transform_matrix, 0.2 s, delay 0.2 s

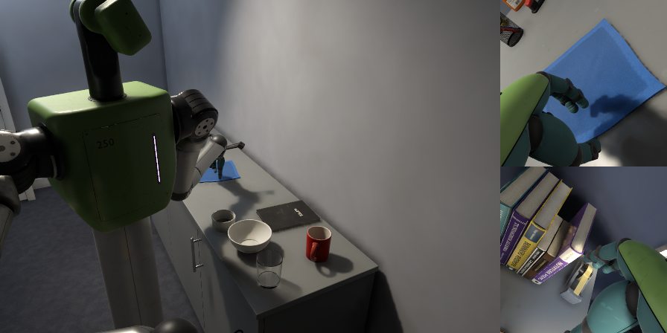R 614 -177 898, 0 0 -100, 94 -35 0, 96, tips 15 -12 123, 21 106 124, 4 106 125, -13 107 122, -28 104 102. L -347 618 773, -1 0 -100, 87 -49 -1, 44, tips 15 -26 125, 21 -84 125, 4 -87 125, -10 -34 63, -20 -35 59. Camera 846 -328 1552, -65 62 -44, 69 72 0
right matrix: 0.350 0.937 -0.001 0.614 0.937 -0.350 0.000 -0.177 0.000 -0.001 -1.000 0.898; gripper: 0.096; thumb: 0.015 -0.012 0.123; index: 0.021 0.106 0.124; middle: 0.004 0.106 0.125; ring: -0.013 0.107 0.122; little: -0.028 0.104 0.102
left matrix: 0.491 0.871 -0.006 -0.347 0.871 -0.491 0.002 0.618 -0.001 -0.006 -1.000 0.773; gripper: 0.044; thumb: 0.015 -0.026 0.125; index: 0.021 -0.084 0.125; middle: 0.004 -0.087 0.125; ring: -0.010 -0.034 0.063; little: -0.020 -0.035 0.059

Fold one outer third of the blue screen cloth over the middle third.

right matrix: 0.351 0.937 -0.001 0.614 0.937 -0.351 0.000 -0.177 0.000 -0.001 -1.000 0.898
left matrix: 0.491 0.870 0.034 -0.348 0.871 -0.491 -0.019 0.621 0.000 0.039 -0.999 0.750; thumb: 0.015 -0.027 0.125; index: 0.021 -0.085 0.125; middle: 0.004 -0.086 0.125
